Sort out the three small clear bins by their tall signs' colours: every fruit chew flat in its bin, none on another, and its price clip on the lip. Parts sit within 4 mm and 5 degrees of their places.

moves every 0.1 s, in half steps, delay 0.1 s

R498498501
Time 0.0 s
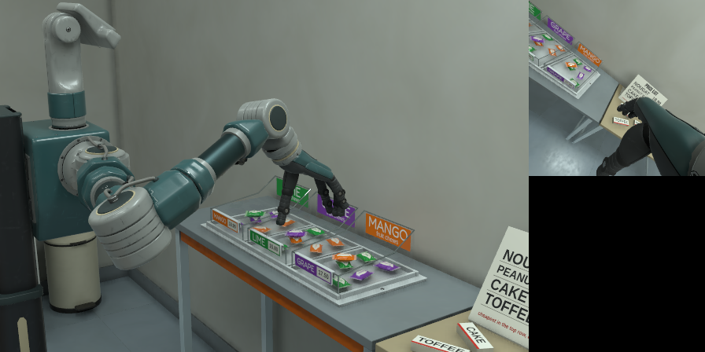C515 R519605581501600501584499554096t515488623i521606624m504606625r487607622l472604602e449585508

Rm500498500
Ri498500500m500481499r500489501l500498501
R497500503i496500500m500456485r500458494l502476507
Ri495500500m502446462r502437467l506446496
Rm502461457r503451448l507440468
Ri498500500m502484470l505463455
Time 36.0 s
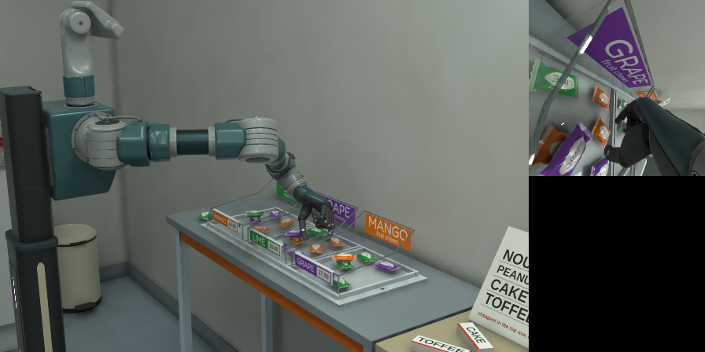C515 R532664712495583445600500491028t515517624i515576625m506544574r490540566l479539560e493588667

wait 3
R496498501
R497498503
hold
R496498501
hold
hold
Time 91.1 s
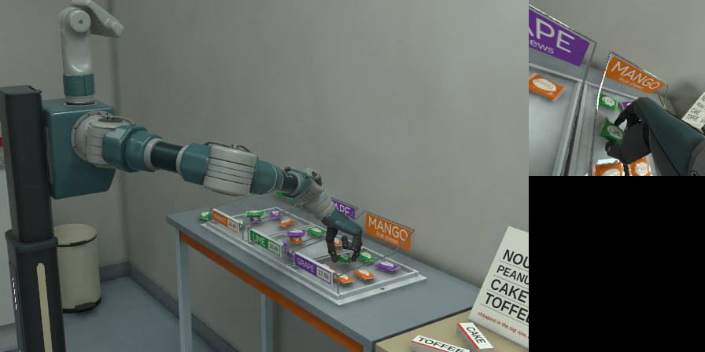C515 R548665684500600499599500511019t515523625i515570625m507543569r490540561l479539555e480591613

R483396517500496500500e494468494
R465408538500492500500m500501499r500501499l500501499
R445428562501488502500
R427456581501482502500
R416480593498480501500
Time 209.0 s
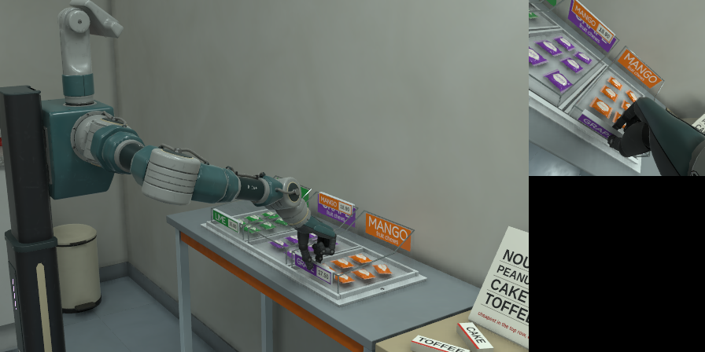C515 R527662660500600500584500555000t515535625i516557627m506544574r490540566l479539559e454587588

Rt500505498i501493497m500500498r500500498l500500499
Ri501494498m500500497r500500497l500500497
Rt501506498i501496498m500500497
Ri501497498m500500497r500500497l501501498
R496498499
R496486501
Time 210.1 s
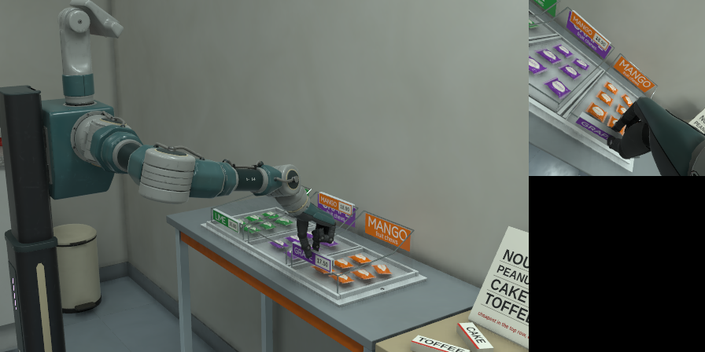C515 R526653660500600500584500554001t515532625i517553626m506544569r490540562l479540556e452586587

R456492568
R441496591
R431498605
R428498608
R430500608501498502500
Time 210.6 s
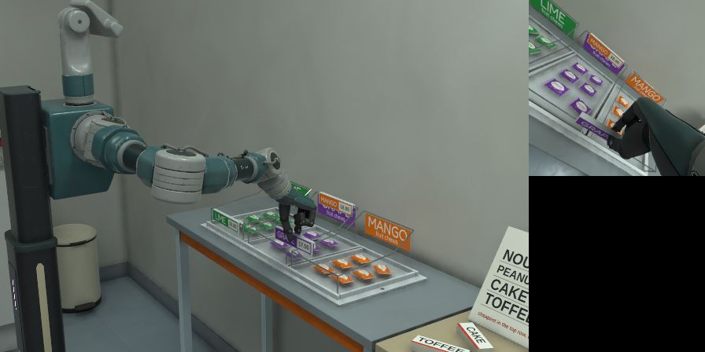C515 R515650679500600500584500554001t515532625i517553626m506544569r490540562l479540556e458588591

R432500602e567506559
R443506586
R459508563
R472514535
R486508515
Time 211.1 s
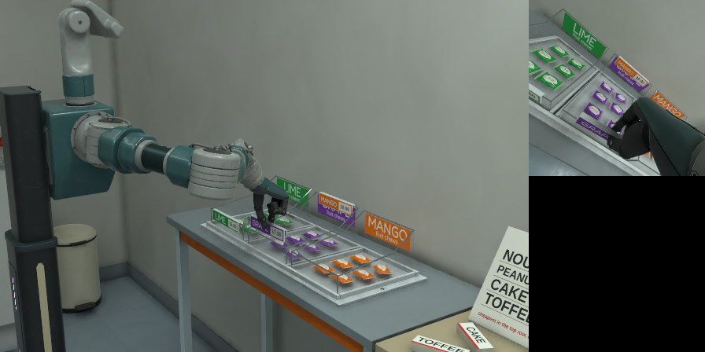C515 R499651703500600501584500555001t515532625i517553626m506544569r490540562l479540556e474591606

R493504505
hold
hold
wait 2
R501510502498502501500
R503522503
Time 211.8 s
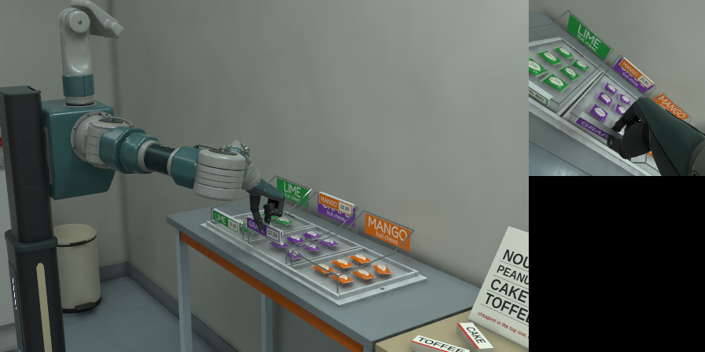C515 R498652705500600501584500555001t515532625i517553626m506544569r490540562l479540556e475592608

R505522507
R506514506
R504514505
R499520503499502498500
R496522501
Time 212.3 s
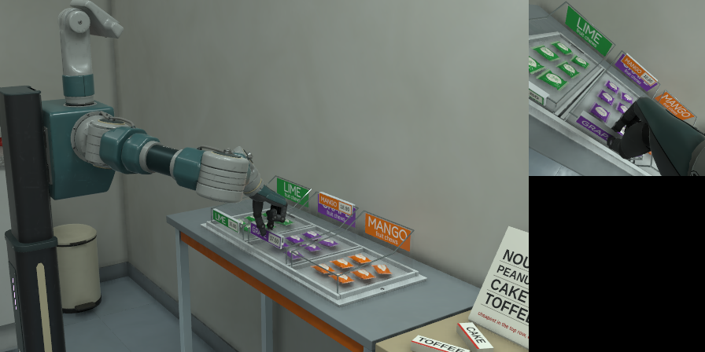C515 R499657706499600500584501554001t515532625i517552626m506544569r490540562l479540556e477594610

R497518499t501506499i500499500m500500499r500501499l500500499
R497514499t500502500r500500499l500500499
R497510499t500499500i500501500m500500501r500499500l500500501
Ri500501500m500500501r500500501l500500501
Rt500498499i500502500
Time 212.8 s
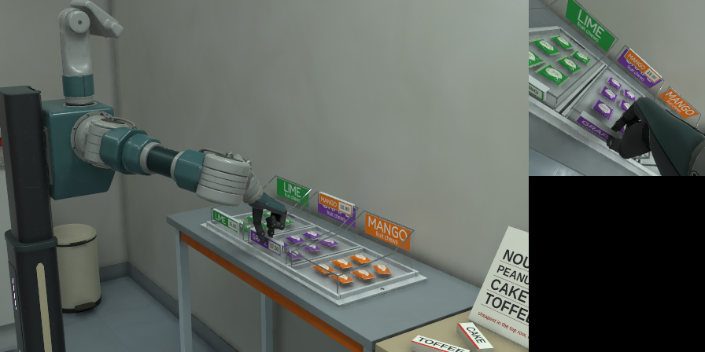C515 R499662705500600500585500553003t515531625i517553626m506544569r490540561l479540555e477596610

R496500501t500498500i499504501
Rt500495500i499509501m500500501
Rt500493500i497521500m500500503r500500502l500500501
Rt500496499i499513499m500500503l501499503
Rt500501500i500505498m500500503r500500502
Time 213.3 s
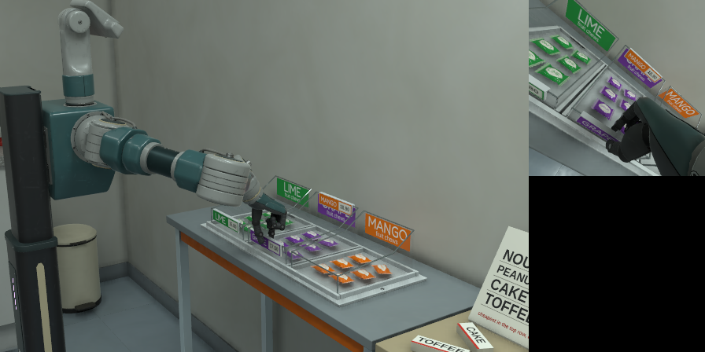C515 R499662706500600500585500553012t515525625i516561628m506544571r490541562l478540556e477596610

Rt500504500i500499499r500500502l500500501
R498488501t500504500r500500502l500500501
R499472503m500500501
R512442511
R531414523
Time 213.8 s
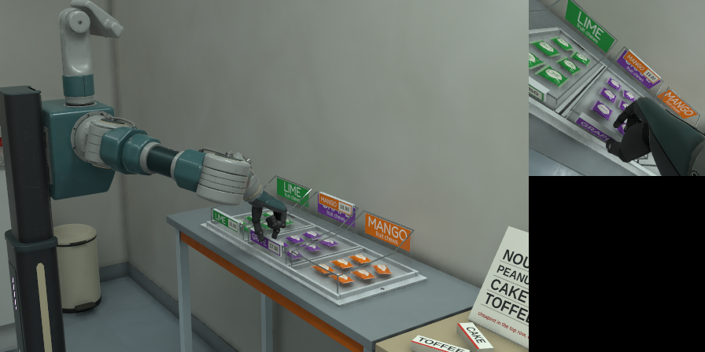C515 R499659706500600500585500553012t515527625i515566626m506544574r490540566l479539559e477595610

R559400541500498500500e523468530
R584400557e536466553
R601420568e542476570
R606450573e543486580
R608476572e539494586
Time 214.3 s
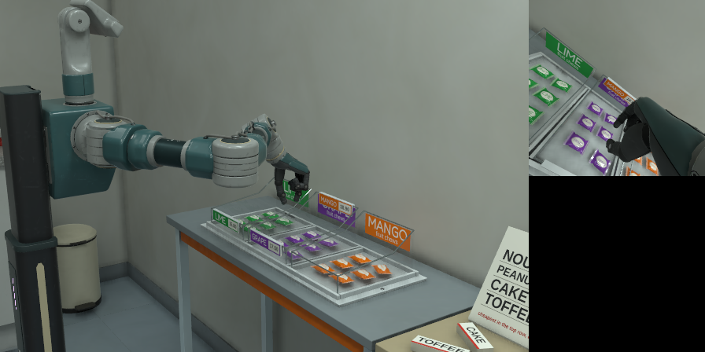C515 R517637717499600499584501554012t515528625i515566626m506544574r490540566l479539560e484588621

R610492571e534498590
R594512562e525506582
R574530548501500496500
R546532528
R522520514
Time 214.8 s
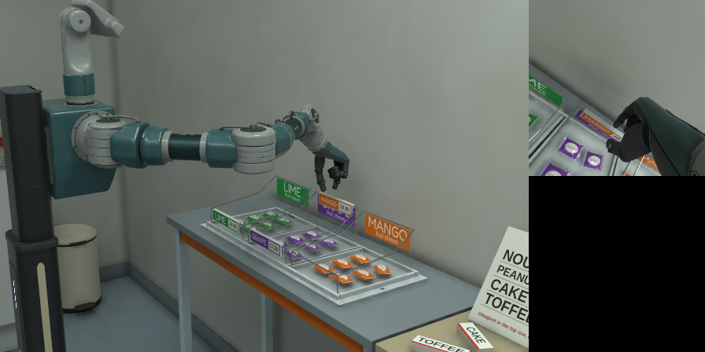C515 R543636735499600499584501555012t515528625i515566626m506544574r490540566l479539560e492588643

R506510504
hold
hold
hold
hold
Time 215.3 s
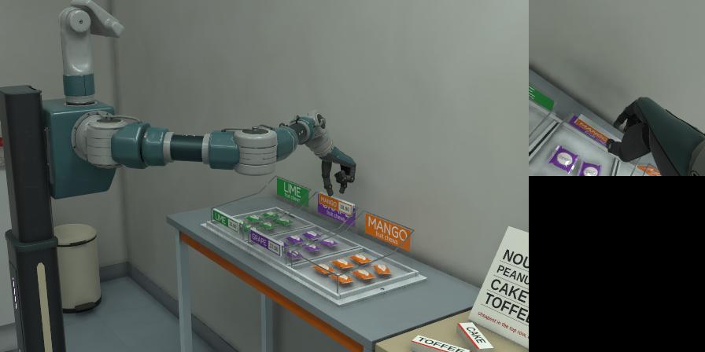C515 R546639737500600500584500554012t515528625i515566626m506544574r490540566l479539560e492589646

R497506499
R497514499
R496522499
R496524499t500503500i500497500
R496520501t499505500i500495500
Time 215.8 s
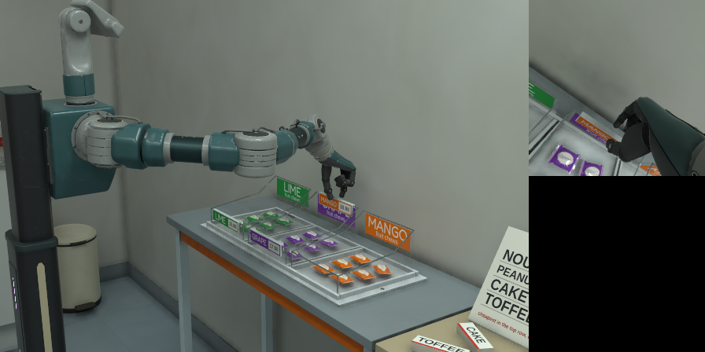C515 R546643737500600500584500554012t515528625i515566626m506544574r490540566l479539560e492591646

R498514501t500505500i501494500
R498508501t500505500i501494500
Rt500505500i500494500
Rt500505500i500494500
Rt500503500i500497500
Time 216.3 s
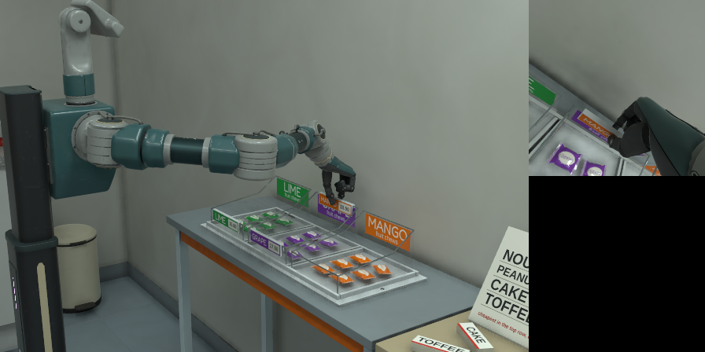C515 R546646737500600500584500554001t515535625i516558626m506544574r490540566l479539560e492592646

Rt500504498i501495498m500500499r500500499l500500499
Rm500500497r500500497l500500498
Rt500507498i501492498l500500497
Rm500500497r500500497
R496494501m500500497r500501498l501501498
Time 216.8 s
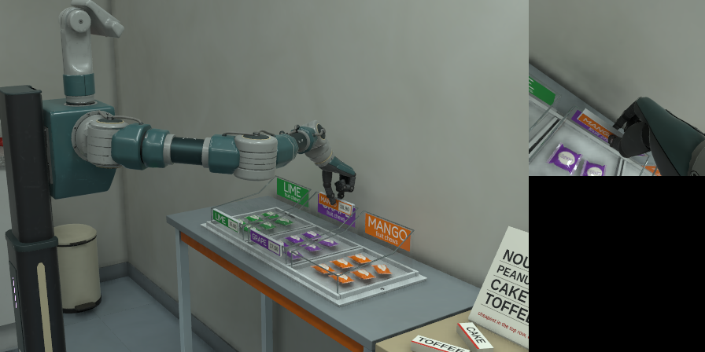C515 R547646737500600500584500554000t515536624i516557626m507544571r490540563l478539557e492592646

R496484501
R496470499
R495446498
R493428492e501468491
R489434474
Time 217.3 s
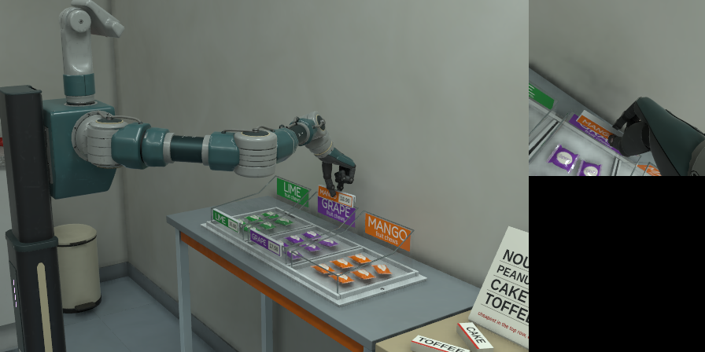C515 R546638736500600500584500554000t515536625i516556626m507544569r490541561l479540556e492590646

R484454448
R476478419501500502500
R470490398
R466498385
R464500381
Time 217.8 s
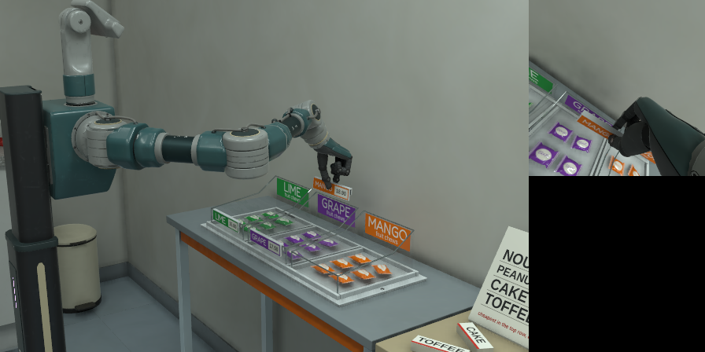C515 R541630717500600500584500554000t515536625i516556626m507544569r490541561l479540556e488586630

R464500381
R464504381
R464520381
R465540383
R468566384t502506499m500500499r500500499l500500499
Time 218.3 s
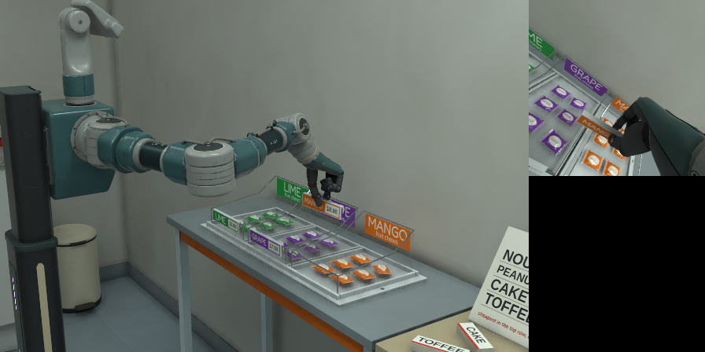C515 R533633685500600500584500554000t515536625i516556626m507544569r490541561l479540556e471588602

R469582388
R472580408
R478562431
R487538462
R494516483
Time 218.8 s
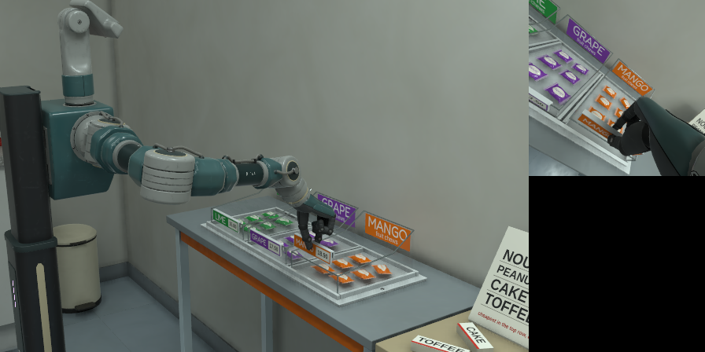C515 R526651660499600500584501555000t515535625i516556626m507544568r490541561l479540555e452587587

R497504497
hold
hold
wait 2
R496510501499500498500
R496520501501500496500
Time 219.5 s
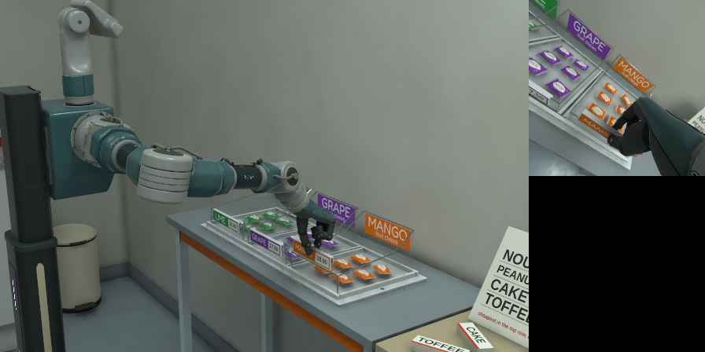C515 R526653659499600500584501555000t515535625i516556626m507544568r490541561l479540555e451587586

R499522504
R505516507
R504516505
R501518502
R497518499
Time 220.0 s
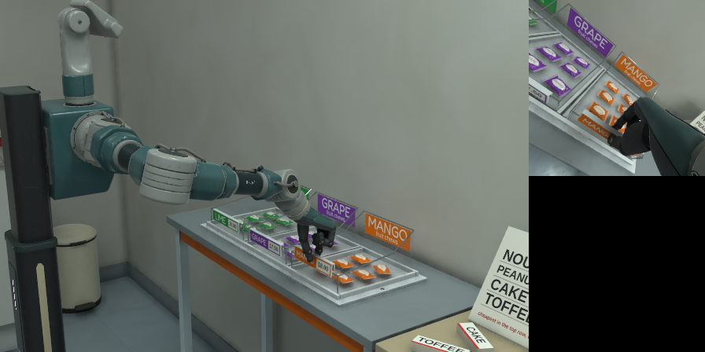C515 R527658660501600500584499555000t515535625i516556626m507544568r490541561l479540555e452587587

R496518499t500505498i501495498
R496514501t500502500i500498500
R496510501t500499500i500501500
Rt500499500i500501500
Rt500498500i500501499
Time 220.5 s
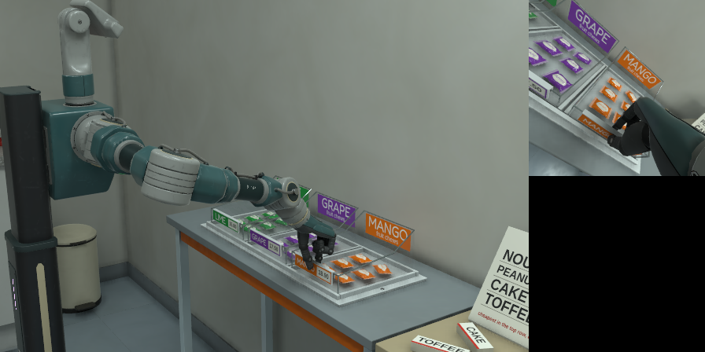C515 R527662660501600500584499555001t515535625i516557627m507544568r490541561l479540555e453588588

Rt500498500i499504500
Rt500495500i498512500m500500501r500500501l500500501
Rt500493499i498517498m500500503r500500502l500499502
Rt500496499i499509497m500500505l500498503
Rt500499499i500502499m500500502r500500502
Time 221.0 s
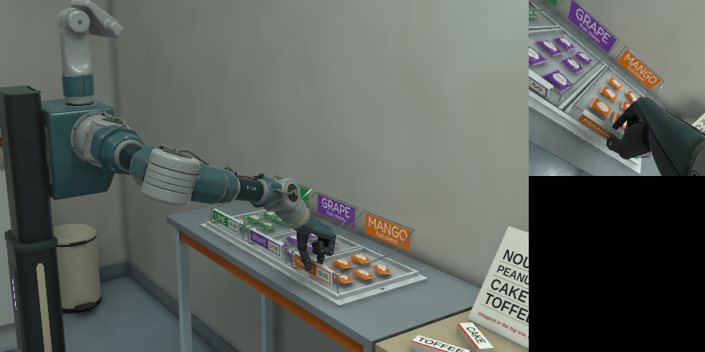C515 R527662660501600500584499555010t515529625i515565626m507544569r490541562l479540556e453588588

Ri500497501m500500502r500500502l500500502
Rt500501500m500500502
R496494501t500494500i500504500r499500502l500500501
R494482502t500490500i500510499
R488464502
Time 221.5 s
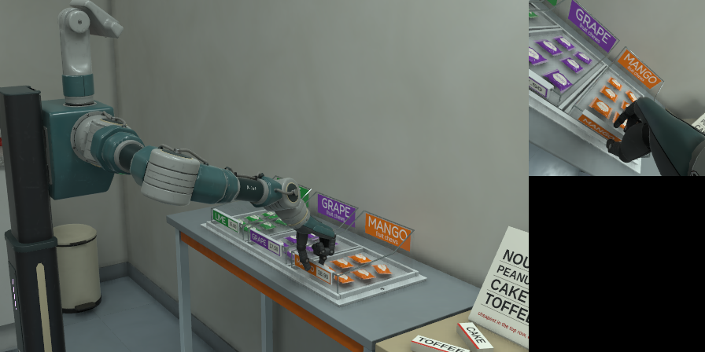C515 R527662660501600500584499555014t515527624i515567626m507543574r490541564l478539559e453588588

R482440504r500499501l501500501
R479420505t500498500
R473406507501500502500e476500487
R468402507e478504486
R469400509
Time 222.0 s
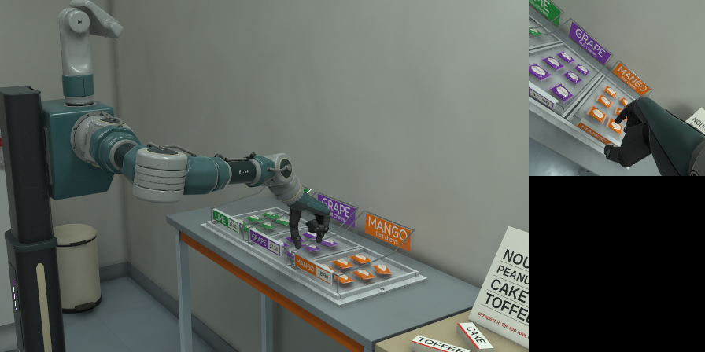C515 R523645661501600500584499555027t515518624i515576625m507544574r490540566l479539560e448586585

R473406507
R479422507499500503500
R485442505
R491468503
R494486502
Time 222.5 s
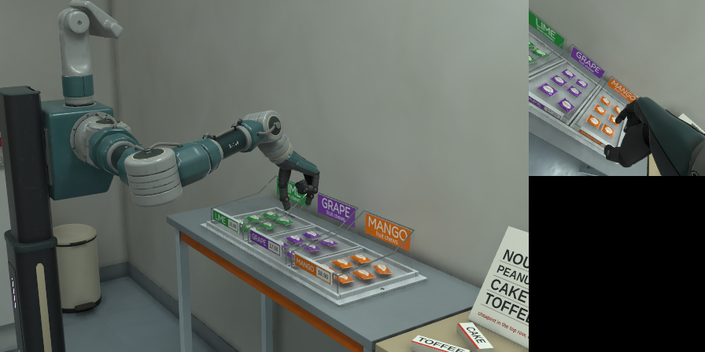C515 R517624662500600500584500554028t515517624i515576625m507544574r490540566l479539560e446586584

hold
hold
hold
hold
hold
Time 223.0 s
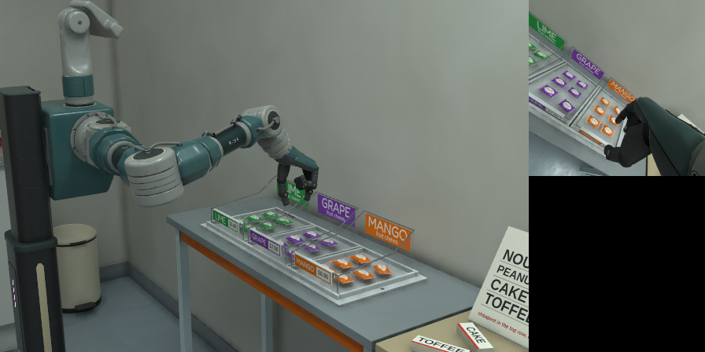C515 R517622662500600500584500554028t515517624i515576625m507544574r490540566l479539560e446586584

hold
hold
hold
hold
hold
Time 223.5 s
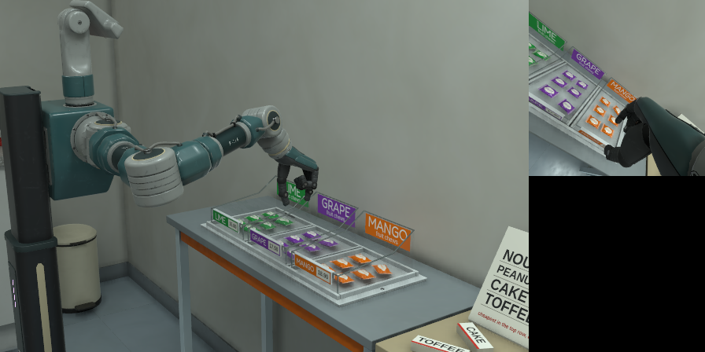C515 R517622662500600500584500554028t515517624i515576625m507544574r490540566l479539560e446586584

done
